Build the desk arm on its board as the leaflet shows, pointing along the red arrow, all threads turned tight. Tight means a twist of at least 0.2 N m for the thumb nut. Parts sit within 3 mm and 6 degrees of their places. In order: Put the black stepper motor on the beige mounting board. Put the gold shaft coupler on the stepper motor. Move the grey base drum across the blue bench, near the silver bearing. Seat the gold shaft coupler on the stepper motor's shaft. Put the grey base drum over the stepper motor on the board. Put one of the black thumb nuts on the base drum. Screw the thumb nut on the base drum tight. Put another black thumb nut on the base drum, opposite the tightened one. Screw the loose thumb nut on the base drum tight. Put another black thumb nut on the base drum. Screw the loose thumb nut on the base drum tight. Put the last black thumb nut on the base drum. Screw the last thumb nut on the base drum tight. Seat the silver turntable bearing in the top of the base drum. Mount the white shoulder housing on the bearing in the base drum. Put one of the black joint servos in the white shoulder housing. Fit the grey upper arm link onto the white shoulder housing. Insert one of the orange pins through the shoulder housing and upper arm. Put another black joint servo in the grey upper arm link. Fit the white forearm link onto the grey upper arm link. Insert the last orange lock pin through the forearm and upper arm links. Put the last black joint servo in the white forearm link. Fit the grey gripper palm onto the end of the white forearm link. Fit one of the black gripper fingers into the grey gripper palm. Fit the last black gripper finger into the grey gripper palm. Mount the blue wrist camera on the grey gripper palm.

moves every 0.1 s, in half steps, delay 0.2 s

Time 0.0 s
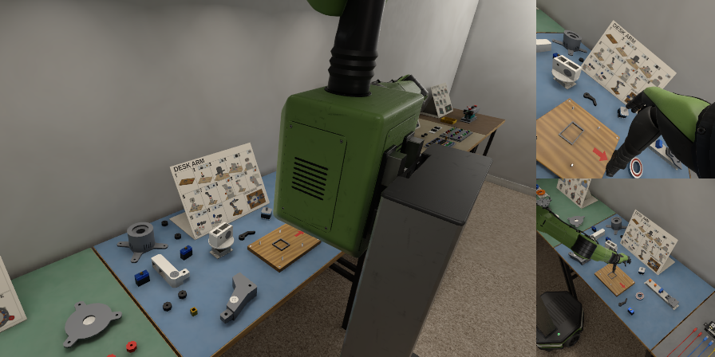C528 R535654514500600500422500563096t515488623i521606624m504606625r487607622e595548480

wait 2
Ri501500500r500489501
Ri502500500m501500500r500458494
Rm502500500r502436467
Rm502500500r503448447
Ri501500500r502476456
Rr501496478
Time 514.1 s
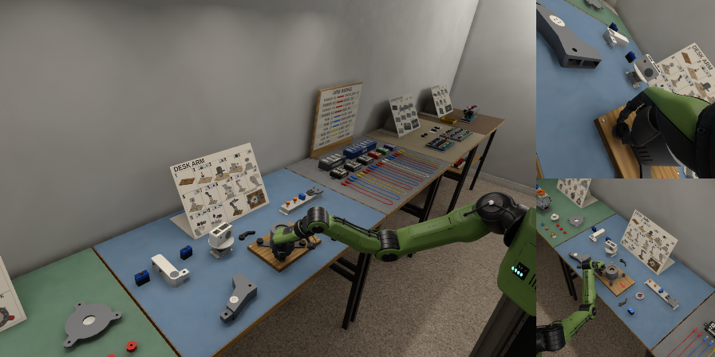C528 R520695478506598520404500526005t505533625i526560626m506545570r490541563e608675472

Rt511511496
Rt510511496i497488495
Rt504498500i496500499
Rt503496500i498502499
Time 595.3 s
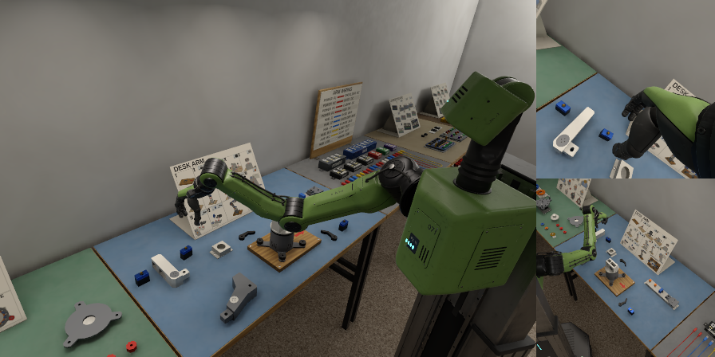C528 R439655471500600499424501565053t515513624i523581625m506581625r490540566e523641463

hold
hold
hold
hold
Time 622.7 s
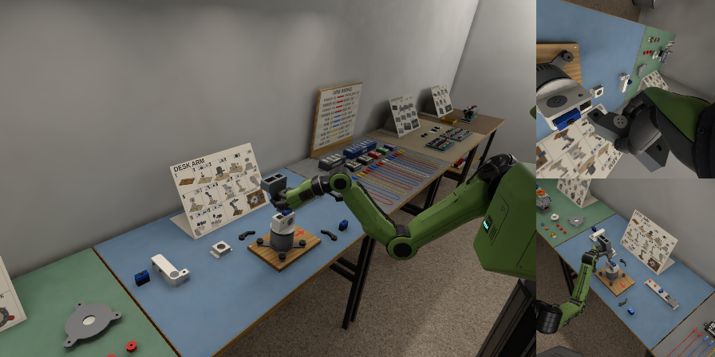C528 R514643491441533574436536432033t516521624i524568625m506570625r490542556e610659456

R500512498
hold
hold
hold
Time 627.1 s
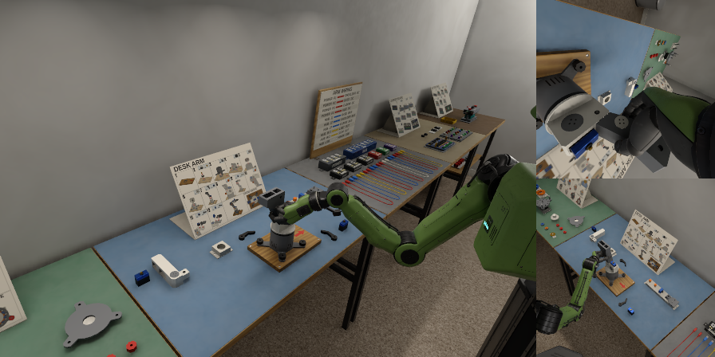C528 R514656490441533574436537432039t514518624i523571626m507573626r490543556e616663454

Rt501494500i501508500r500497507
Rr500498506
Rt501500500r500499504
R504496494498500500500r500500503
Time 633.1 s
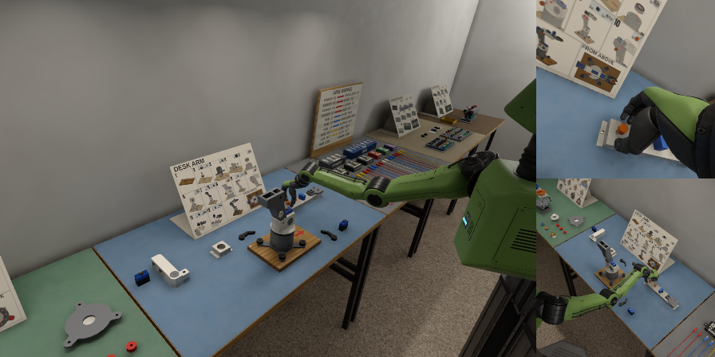C528 R530693566500600500450500586034t516522624i524571625m506571625r490540566e604640503

Rt500499500i500501500
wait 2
Rt500505500i500495500m500496500
hold
Ri500495500m500496500
Rt500504500i500494500m500496500
Rt500504500i500495500m500496500
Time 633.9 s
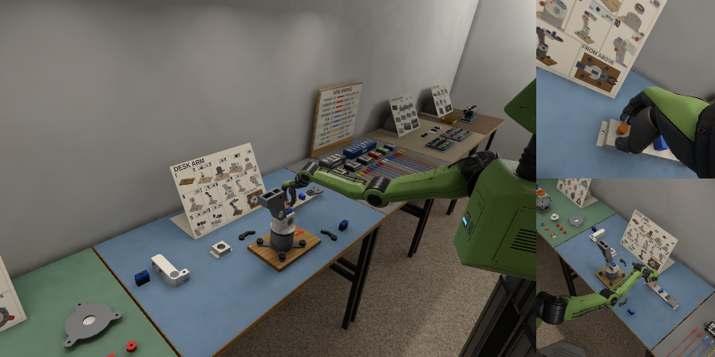C528 R530693566500600500450500586029t515525624i524569626m506569625r490540566e604640503

Rt500504500i500494500m500496500
Rt500504500i500494500m500496500
Rt500504500i500494500m500496500
Rt500504500i500494500m500496500
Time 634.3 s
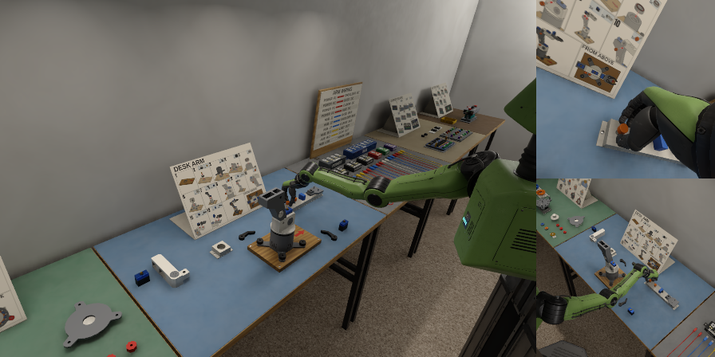C528 R530693566500600500450500586019t515529624i524563626m506565625r490540566e604640503

Rt500499500i500499499m500496500
Rm500496500
R500500500i499500499m500496500
Rm500496500
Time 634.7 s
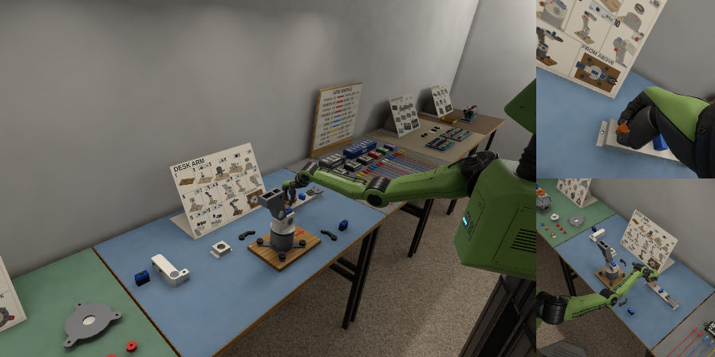C528 R530693566500600500450500586013t515531625i524558626m506560625r490540566e604640503

Rm500496500
Rt500504499m500500499
Rt501510498i500497499m500499499r500500499
Rm500498499r500500497
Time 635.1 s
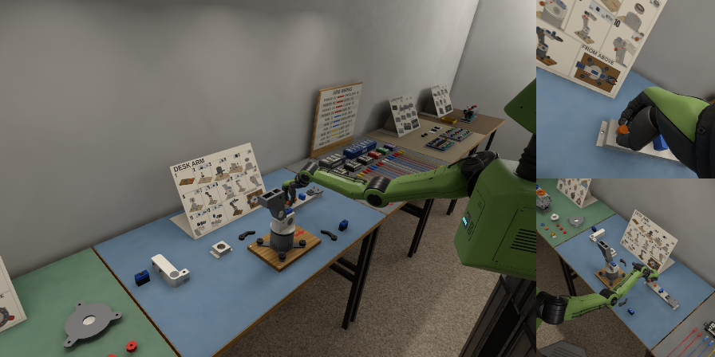C528 R530693566500600500450500586013t515529625i524559625m506556625r490540566e604640503

Rt501509498i499496499m500496499
Rt500509497i499495498m500495497r500500497
Rt501511497i498494498m500494497r500500497
hold
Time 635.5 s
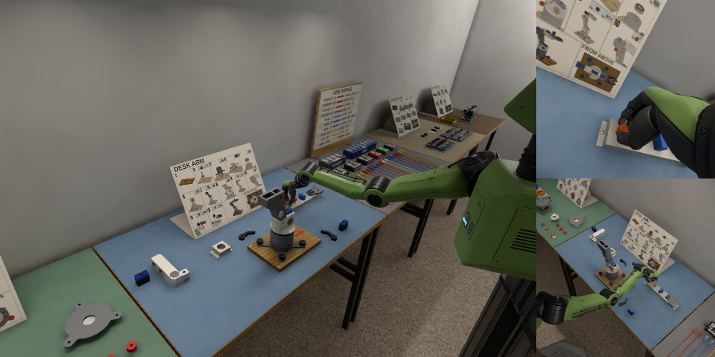C528 R530693566500600500450500586011t515532624i524559625m506557625r490540564e604640503

Ri499494498r500500497
Rr500501497
R500492500
R500476500
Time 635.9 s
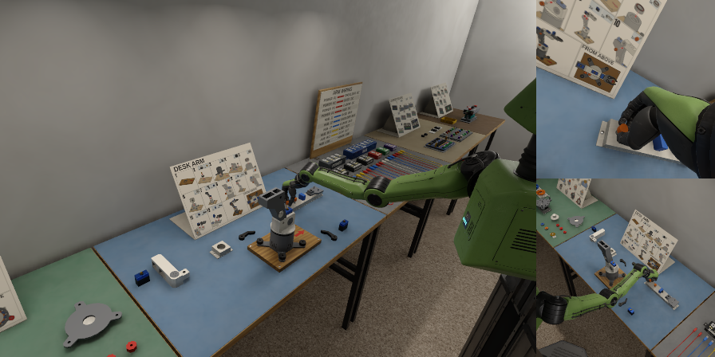C528 R530693566500600500450500586010t515532624i523559625m507556625r490540560e604640503

R500464500502502500500r500501498
R500460498504500500500
R501466492510490499500
R501474482522474499500
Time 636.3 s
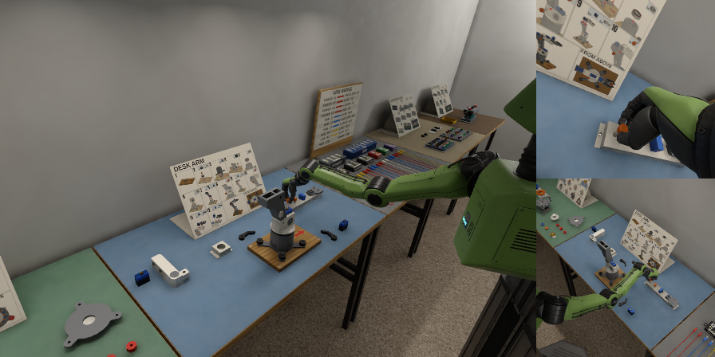C528 R530689566500600500450500587010t515532624i524558625m507556625r490542558e604640504

R504484468532460498500
R507486456538452499500r500501499
R512486445542448497500t501513496i498493498m499494497
R515486431544446497500t501515495i498492497m499493496
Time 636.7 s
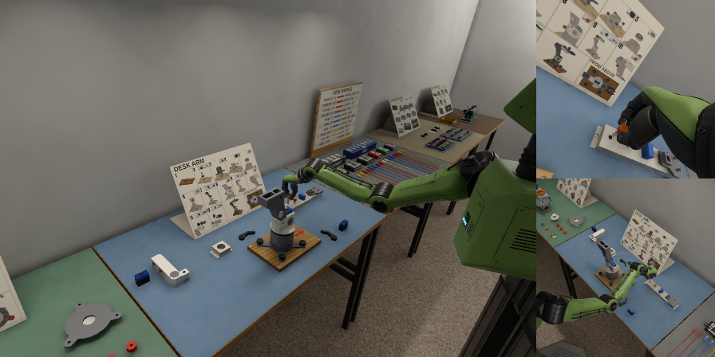C528 R531684564500599511440491580010t515532624i524558625m507556625r490542556e611647502

R517484421544448497500
R522482413542448499500t501515495
R526482408544448499500m500493497
R531484404544450497500
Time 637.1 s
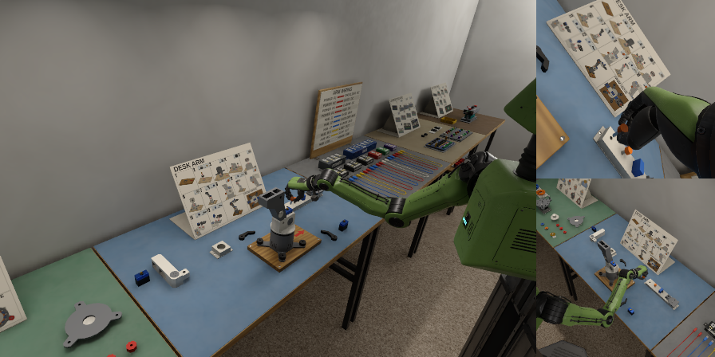C528 R534680552491590542414472542009t515532624i523558625m506556624r490543555e627659498

R535486404546450497500
R537486404548452499500
R537488404550454501500
R534492406552456502500
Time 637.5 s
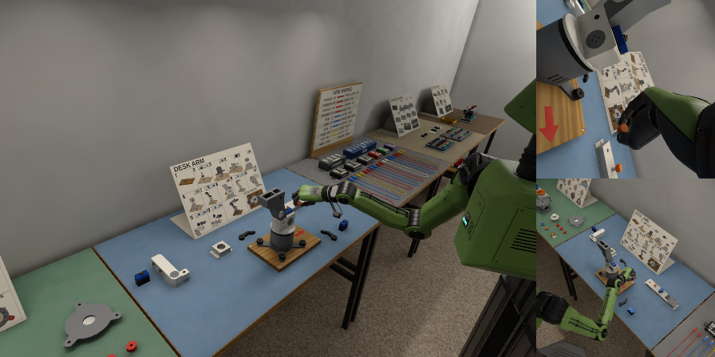C528 R539675534473573563406467499010t515533624i523558625m507556625r490543555e644667492

R530498406552460504500
R525502403552466508500
R518502407551474512500
R516502415549482515500
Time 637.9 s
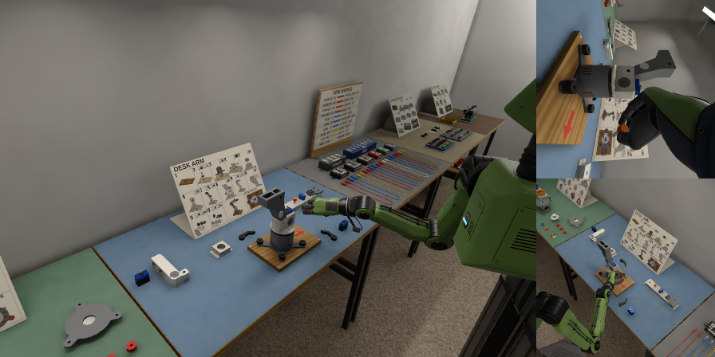C528 R545672515451548573413474459010t515533624i523558625m507556625r490543555e660671483

R513500423547492515500
R513500431545500515500
R509498451535506512500t501512496i499493497m499494497
R505498478t500510497i499494498m499495498
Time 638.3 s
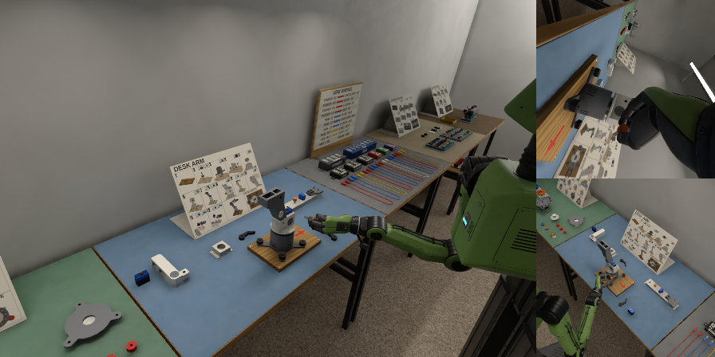C528 R548671498438516577421485440010t515533624i523558625m507556625r490543555e667676461

hold
hold
hold
R500500500500500500500
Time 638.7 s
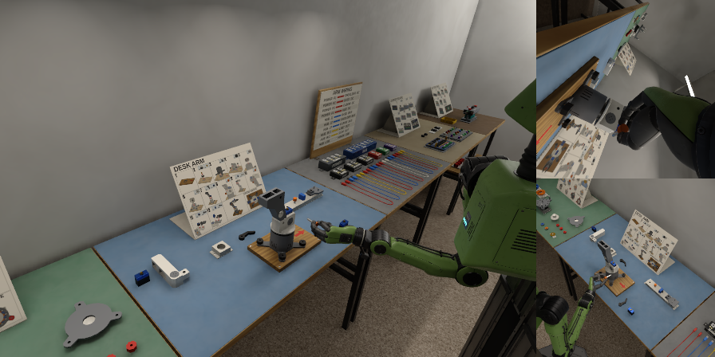C528 R549670491440500580421490440010t515532624i524558625m506556625r490543555e667676448

B500500501
B504500511
B509500528
B514501543
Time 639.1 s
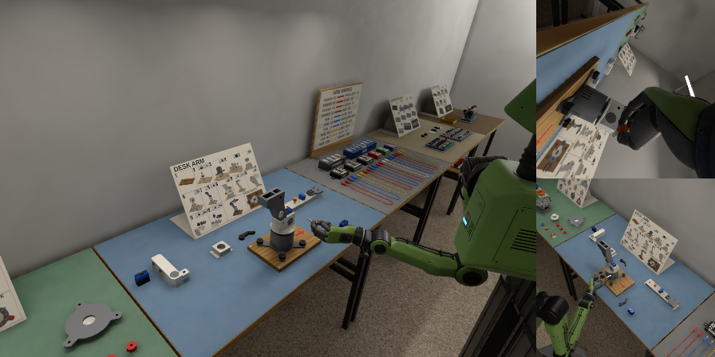C528 R549670491440500580421490440010t515532624i524558625m506556625r490543555e668676449

R494502498 B515501547
B512500537
B506500518
hold
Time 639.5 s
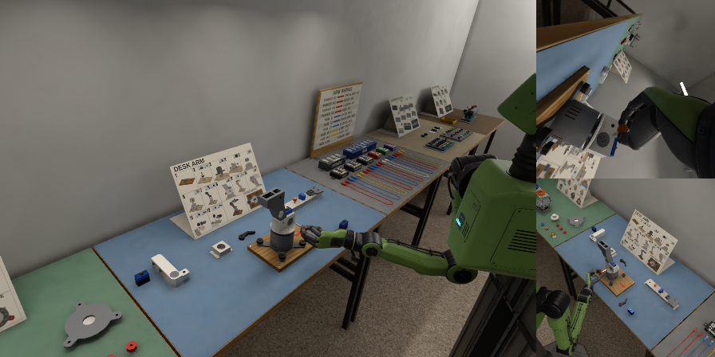C528 R536670481432501573427490432010t515532624i524558625m506556625r490543555e659676451

R506498502
hold
hold
hold
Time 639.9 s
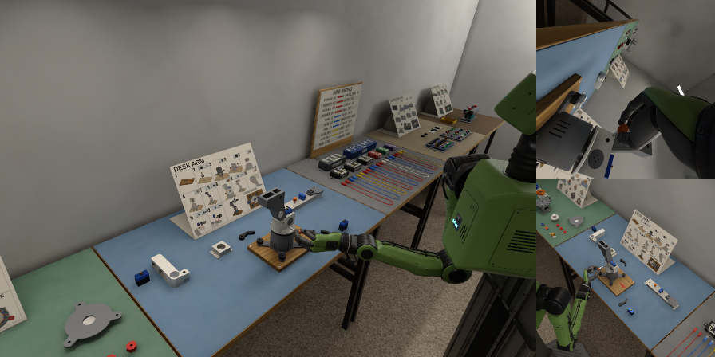C528 R533670478430500571429489430010t515532624i524558625m506556625r490543555e656676451

hold
R493498510504500494500
R485498517507498486500
R481498521509498485500
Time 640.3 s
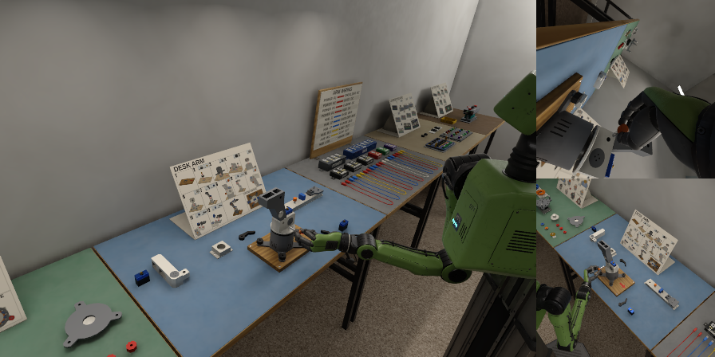C528 R533670478430500571429490430010t515532624i524558625m506556625r490543555e656676451

R483498519509500489500
R491498511506500494500
hold
hold
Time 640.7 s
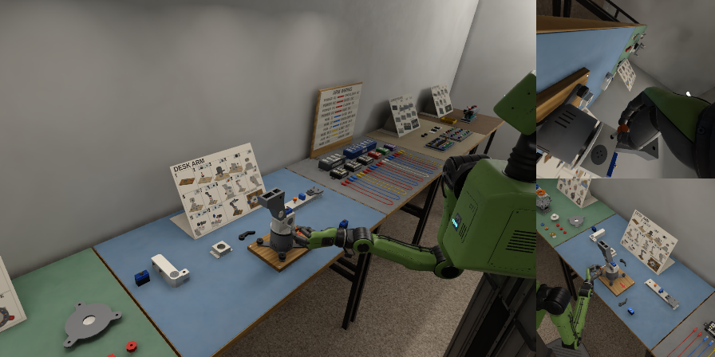C528 R529670482429503571429500429010t515532624i524558625m506556625r490543555e652677457

hold
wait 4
R498500500
R498502498
R498502498
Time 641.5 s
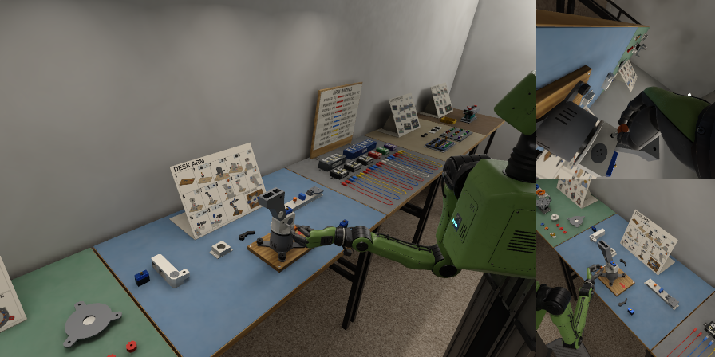C528 R529670482429502571429501429010t515532624i524558625m506556625r490543555e652677458

hold
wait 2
R498500502498500504500
R496500504496500506500
R496500504
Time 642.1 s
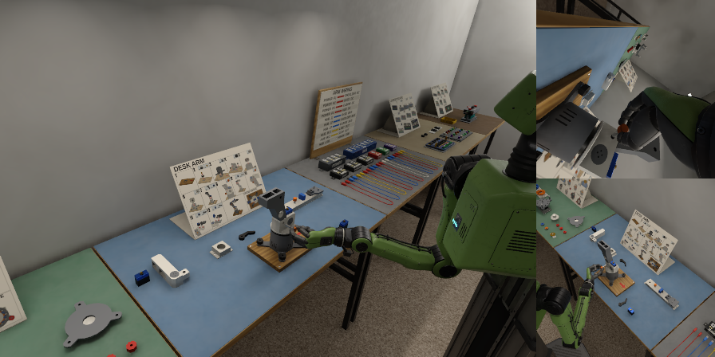C528 R529670482429502571429501429010t515532624i524558625m506556625r490543555e651677457

R496498504
R496500504
R494500506502500500500
R494500506
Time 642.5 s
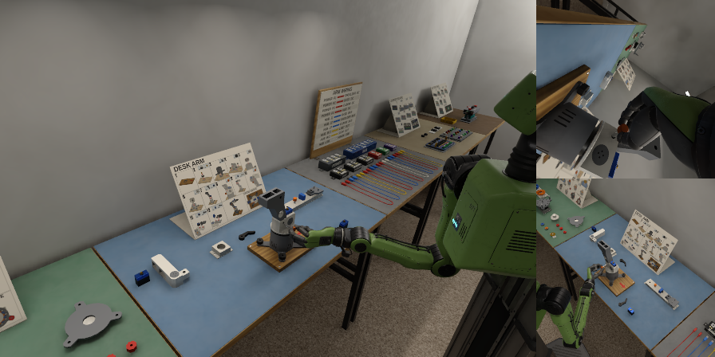C528 R528670483429502571429498429010t515532624i524558625m506556625r490543555e651677458

R494500506
R494500506
R493500508500500498500
R493500508
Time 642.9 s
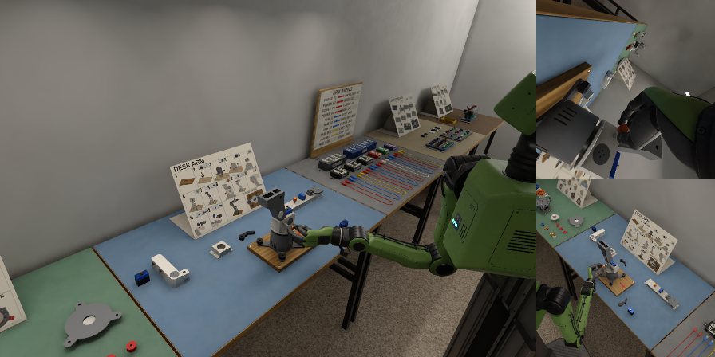C528 R527670484429502570430498429010t515532624i524558625m506556625r490543555e650677460

R491500507
R491500507
R491500509
R491500509
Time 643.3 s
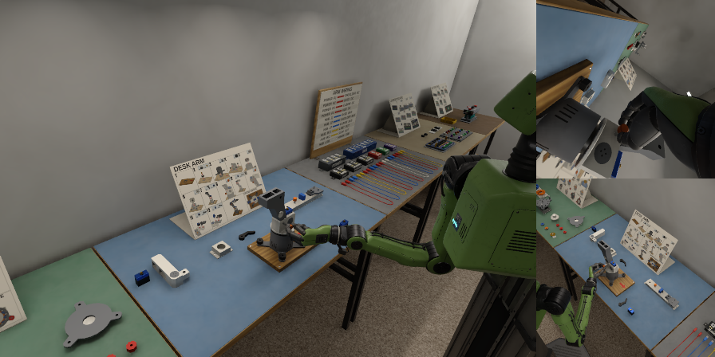C528 R525670485429502570430499429010t515532624i524558625m506556625r490543555e648677462

R491500507
R491500507
R489500507500500502500
R489500509
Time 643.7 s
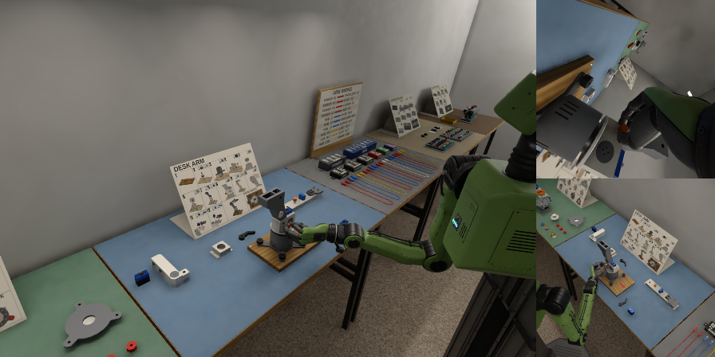C528 R524670487429502570430499429010t515532624i524558625m506556625r490543555e647677464

R491500507498500502500
R496500506
hold
Rt501509498i499493498
